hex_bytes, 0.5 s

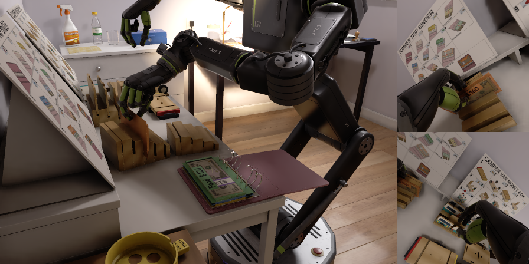R -192 171 1078, 0 100 0, -92 0 -39, 12, tips 15 34 124, 23 60 126, 6 61 125, -10 40 66, -21 39 59. L -164 305 790, -24 96 -14, 81 28 52, 12, tips 16 -34 124, 23 -61 126, 6 -60 125, -10 -40 66, -22 -39 59. Base. Camera 418, 0 41 91, 100 0 0

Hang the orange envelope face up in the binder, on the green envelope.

800800800800800800E12800800800800800800800800800800800800800800800800800800800800800FFF81C7407DA7E28577F27ED8337FE800800800800800800800800800
